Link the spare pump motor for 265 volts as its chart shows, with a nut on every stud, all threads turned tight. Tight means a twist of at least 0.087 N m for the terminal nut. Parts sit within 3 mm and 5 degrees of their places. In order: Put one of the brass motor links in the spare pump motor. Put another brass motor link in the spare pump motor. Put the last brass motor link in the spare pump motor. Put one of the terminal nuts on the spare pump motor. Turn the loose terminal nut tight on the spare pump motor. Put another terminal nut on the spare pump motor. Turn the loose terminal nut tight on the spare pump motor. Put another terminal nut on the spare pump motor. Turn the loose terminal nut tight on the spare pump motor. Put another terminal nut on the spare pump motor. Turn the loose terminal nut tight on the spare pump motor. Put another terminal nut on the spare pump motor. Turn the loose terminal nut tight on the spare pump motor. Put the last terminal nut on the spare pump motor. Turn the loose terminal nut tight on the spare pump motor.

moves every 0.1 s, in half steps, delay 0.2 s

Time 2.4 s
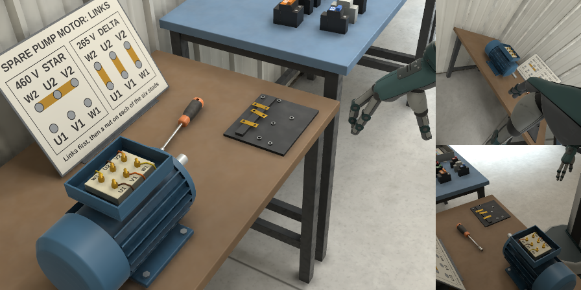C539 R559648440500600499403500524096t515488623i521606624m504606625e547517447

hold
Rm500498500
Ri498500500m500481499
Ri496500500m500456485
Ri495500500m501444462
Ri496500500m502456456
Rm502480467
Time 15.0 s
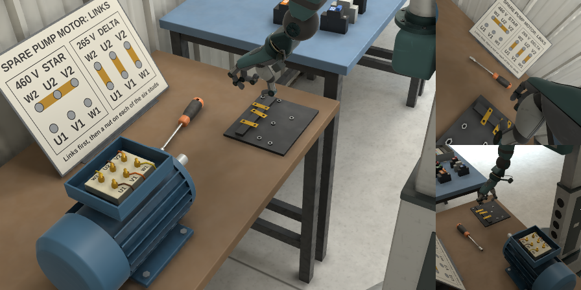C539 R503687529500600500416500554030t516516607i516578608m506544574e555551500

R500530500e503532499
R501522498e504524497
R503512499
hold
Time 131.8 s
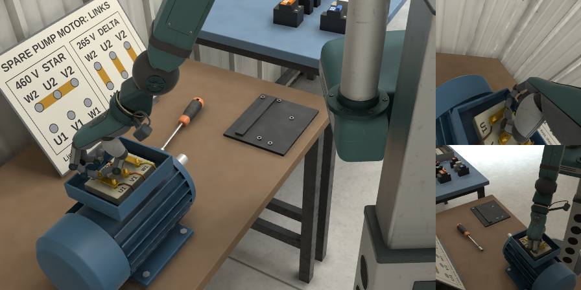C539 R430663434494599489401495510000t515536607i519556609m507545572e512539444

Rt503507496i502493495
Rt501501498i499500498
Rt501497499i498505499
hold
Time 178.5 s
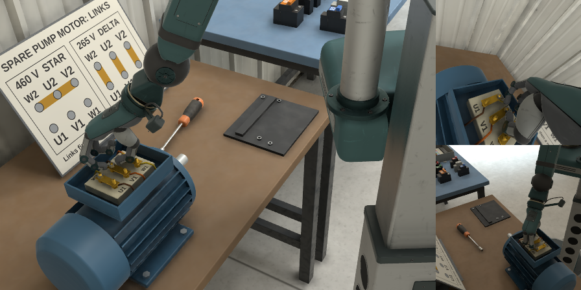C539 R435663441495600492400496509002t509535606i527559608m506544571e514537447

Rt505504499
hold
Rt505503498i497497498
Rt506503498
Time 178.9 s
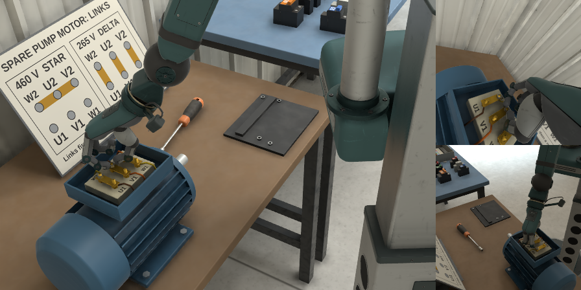C539 R435662441495600492400496509000t510538606i525554609m506544571e514537447

Ri496497498
Rt506504498
Rt506504497i497497497
hold
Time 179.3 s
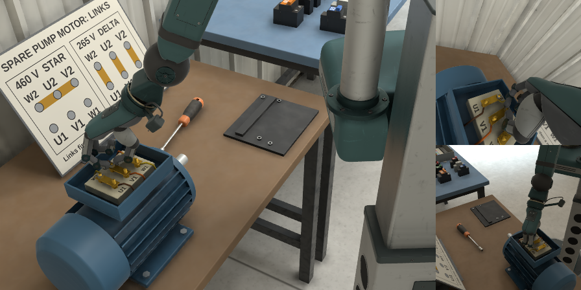C539 R435662441495600492400496509000t513537606i523555609m506544571e514537447

Rt504504498
Rt502499500i499501500
Rt501498500i498504500
Rt501497500i499505500
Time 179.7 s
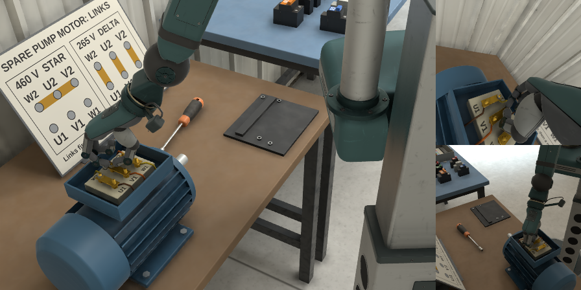C539 R435662441495600492400496509000t518536605i520557608m506544571e514537447

Rt498497500i502504500
Rt494499500i506501500
Rt490501500i508497500
Rt491502500i508496500
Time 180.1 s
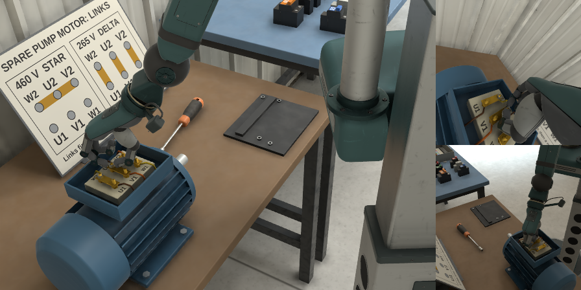C539 R435663441495600492400496509004t519534605i519561608m506544571e514537447

Rt495503500i503495500
Rt501505500i499494499
Rt504507499i496493498
Rt505505499i496494498
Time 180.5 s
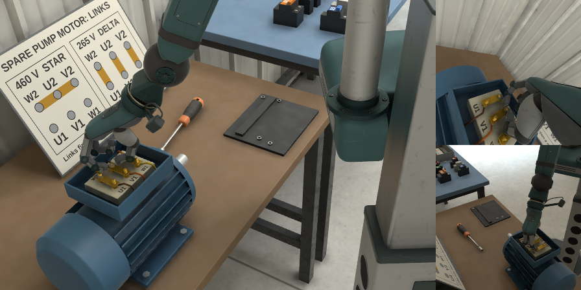C539 R435663441495600492400496509001t509535605i528558608m506544571e514537447

Ri497497499
Rt504504498i497497498
Rt504503498
Rt505504497i497497497
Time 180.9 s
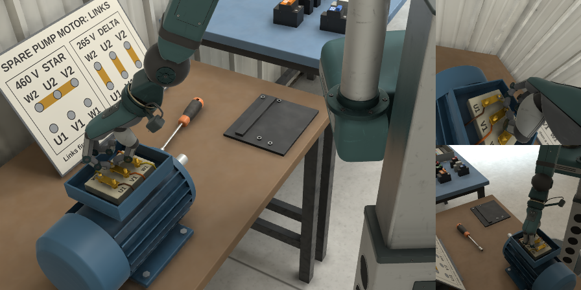C539 R435662441495600492400496509000t511538606i525554609m506544571e514537447

Rt506504497i497497497
Rt506504497i497497497
Ri497496497
Rt503504498i498496498
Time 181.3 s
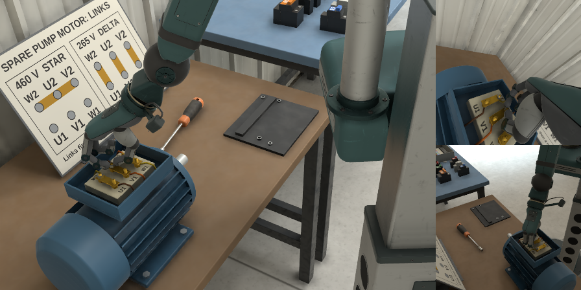C539 R435662441495600492400496509000t514536606i522556609m506544571e514537447

Rt501499500i498500500
Rt501498499i499503500
Rt502497499i500505500
Rt500498500i501504500
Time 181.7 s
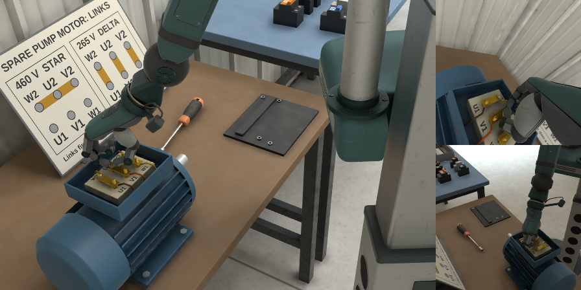C539 R435662441495600492400496509000t518536606i518557608m506544571e514537447

Rt496499500i505502500
Rt491501500i507499500
R500500500t490501500i509497500
Rt493502500i505496499
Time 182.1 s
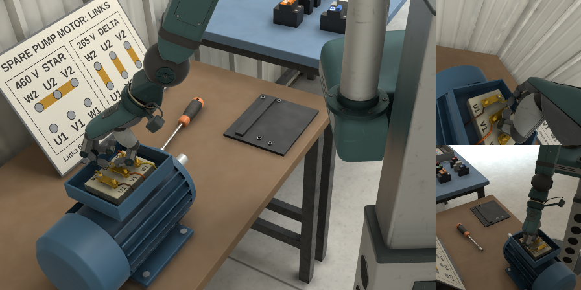C539 R435663441495600492400496509004t518534605i520561608m506544571e514537447

Rt499504500i501494499
Rt503506499i497493498
Rt505507499i496493499
Rt505505499
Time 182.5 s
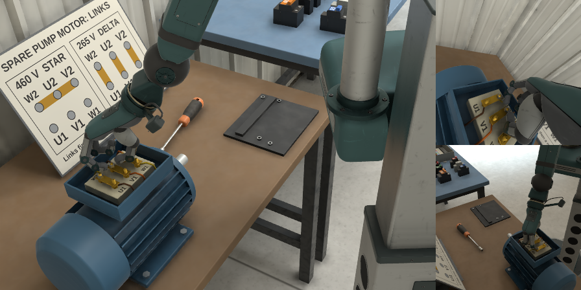C539 R435663441495600492400496509000t509536605i528557608m506544571e514537447

Ri497497499
Rt504504498
Rt505504497i497498497
Rt505504497i496497497
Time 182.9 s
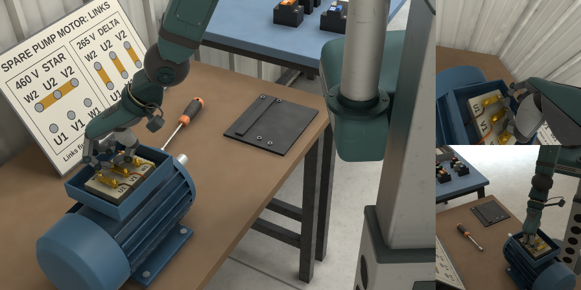C539 R435662441495600492400496509000t512538606i525554609m506544571e514537447

Rt506504497
Rt505504497i497496498
Rt504504497i498496498
hold
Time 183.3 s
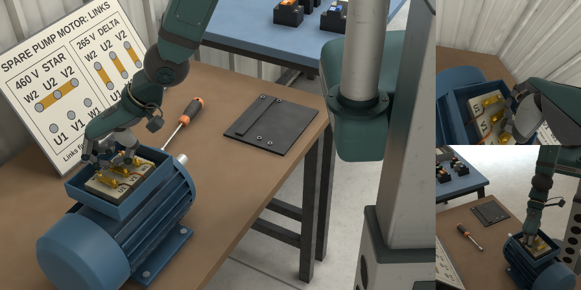C539 R435662441495600492400496509000t516536606i521556609m506544571e514537447

Rt502499500i499502500
Rt501498499i499505499
Ri500505500
Rt497498500i503504500
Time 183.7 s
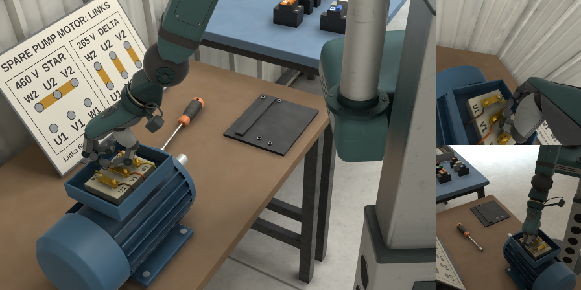C539 R435662441495600492400496509000t518536606i518556608m506544571e514537447

Rt493500500i507500500
Rt490501500i509497500
Rt492502500i507496500
Rt496503500i502495500
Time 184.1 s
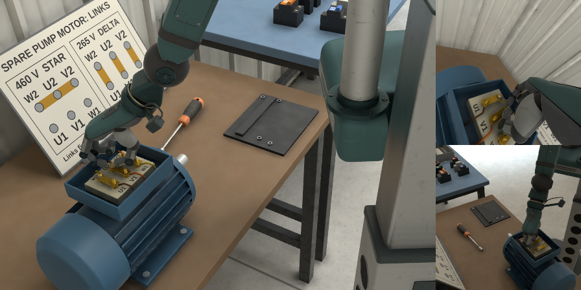C539 R435663441495600492400496509004t516534605i521561608m506544571e514537447

Rt502505500i498494499
Rt505507499i496493498
Rt505505499i496495498
hold
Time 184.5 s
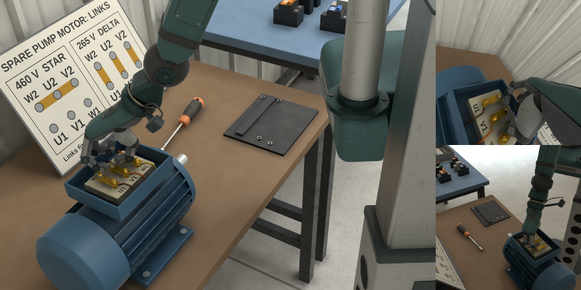C539 R435663441495600492400496509000t509537605i527556608m506544571e514537447

Rt505504498
Rt505504498i497497498
Rt506504498
Rt506504497i497497497
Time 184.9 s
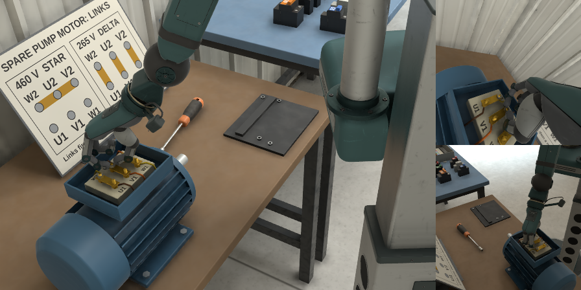C539 R435662441495600492400496509000t511537606i524555609m506544571e514537447

Ri497496498
Rt505504497
Ri498496498
Rt503499500i499501500
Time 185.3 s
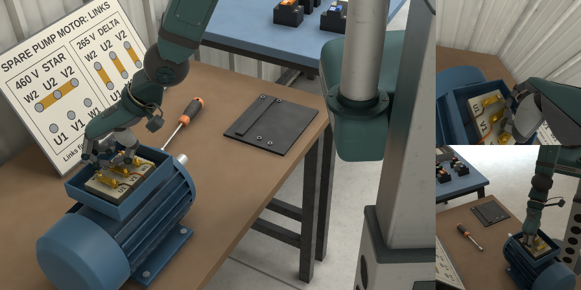C539 R435662441495600492400496509000t516537606i521556609m506544571e514537447

Rt502498499i499504499
Rt501497499i499505499
Rt498498500i501504500
Rt494499500i505501500
